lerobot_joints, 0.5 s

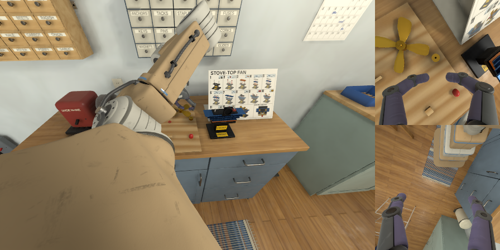R joints 134 27 -94 120 -84 41 94, 295 -181 255, 0 0 -100, 0 100 0, 126, tips 0 -74 146, 0 74 147. L joints 122 24 104 102 68 6 -90, 298 612 105, 33 3 -94, 57 -80 17, 30, tips 0 23 130, 0 -23 131. Torso joints 539. Base. Head 65 42. Camera 54 78 520, 31 67 -67, 91 -42 0
{"right_j1.pos": 133.9, "right_j2.pos": 26.6, "right_j3.pos": -94.1, "right_j4.pos": 119.7, "right_j5.pos": -83.5, "right_j6.pos": 41.0, "right_j7.pos": 94.2, "right_grip.pos": 100, "right_thumb_x.pos": 0.0, "right_thumb_y.pos": -74.4, "right_thumb_z.pos": 146.1, "right_index_x.pos": 0.0, "right_index_y.pos": 73.7, "right_index_z.pos": 146.7, "left_j1.pos": 121.7, "left_j2.pos": 24.4, "left_j3.pos": 103.9, "left_j4.pos": 101.9, "left_j5.pos": 68.0, "left_j6.pos": 5.6, "left_j7.pos": -89.8, "left_grip.pos": 24, "left_thumb_x.pos": 0.0, "left_thumb_y.pos": 23.5, "left_thumb_z.pos": 129.9, "left_index_x.pos": 0.0, "left_index_y.pos": -23.1, "left_index_z.pos": 130.9, "t1.pos": 538.8, "forward.pos": 0.0, "left.pos": 0.0, "turn_left.pos": 0.0, "pan.pos": 65.0, "tilt.pos": 42.1}

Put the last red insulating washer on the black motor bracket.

{"right_j1.pos": 133.9, "right_j2.pos": 26.6, "right_j3.pos": -94.2, "right_j4.pos": 119.6, "right_j5.pos": -83.6, "right_j6.pos": 40.9, "right_j7.pos": 94.0, "right_grip.pos": 100, "right_thumb_x.pos": 0.0, "right_thumb_y.pos": -74.4, "right_thumb_z.pos": 146.1, "right_index_x.pos": 0.0, "right_index_y.pos": 73.6, "right_index_z.pos": 146.8, "left_j1.pos": 114.8, "left_j2.pos": 32.5, "left_j3.pos": 102.8, "left_j4.pos": 106.9, "left_j5.pos": 62.8, "left_j6.pos": -2.8, "left_j7.pos": -100.5, "left_grip.pos": 24, "left_thumb_x.pos": 0.0, "left_thumb_y.pos": 23.4, "left_thumb_z.pos": 129.9, "left_index_x.pos": 0.0, "left_index_y.pos": -22.9, "left_index_z.pos": 130.8, "t1.pos": 538.7, "forward.pos": 0.0, "left.pos": 0.0, "turn_left.pos": 0.0, "pan.pos": 65.0, "tilt.pos": 42.1}
